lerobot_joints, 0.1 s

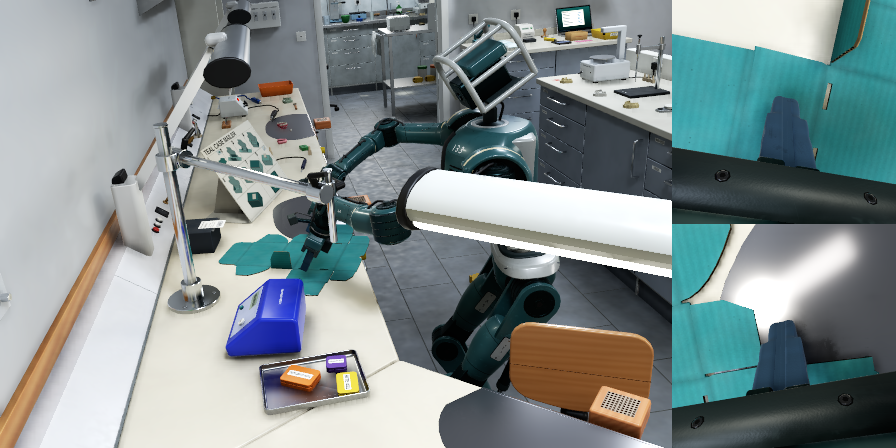R joints 86 37 -100 93 59 -68 74, 580 -182 891, 46 -7 -89, -17 -99 -1, 0. L joints 87 36 -98 97 64 -65 58, 561 125 908, 44 -9 -89, -18 -98 2, 0. Torso joints 383. Base. Camera 299 1735 1715, 9 -92 -39, -99 -7 -8
{"right_j1.pos": 86.4, "right_j2.pos": 37.2, "right_j3.pos": -100.0, "right_j4.pos": 93.1, "right_j5.pos": 59.5, "right_j6.pos": -68.3, "right_j7.pos": 74.5, "right_grip.pos": 0, "left_j1.pos": 86.9, "left_j2.pos": 36.1, "left_j3.pos": -97.6, "left_j4.pos": 97.2, "left_j5.pos": 64.2, "left_j6.pos": -64.6, "left_j7.pos": 58.1, "left_grip.pos": 0, "t1.pos": 383.5, "forward.pos": 0.0, "left.pos": 0.0, "turn_left.pos": 0.0}

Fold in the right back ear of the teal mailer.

{"right_j1.pos": 86.1, "right_j2.pos": 37.1, "right_j3.pos": -100.1, "right_j4.pos": 93.0, "right_j5.pos": 59.5, "right_j6.pos": -68.1, "right_j7.pos": 74.5, "right_grip.pos": 0, "left_j1.pos": 85.2, "left_j2.pos": 35.6, "left_j3.pos": -98.8, "left_j4.pos": 97.5, "left_j5.pos": 61.1, "left_j6.pos": -64.4, "left_j7.pos": 59.7, "left_grip.pos": 0, "t1.pos": 383.2, "forward.pos": 0.0, "left.pos": -0.2, "turn_left.pos": 0.0}
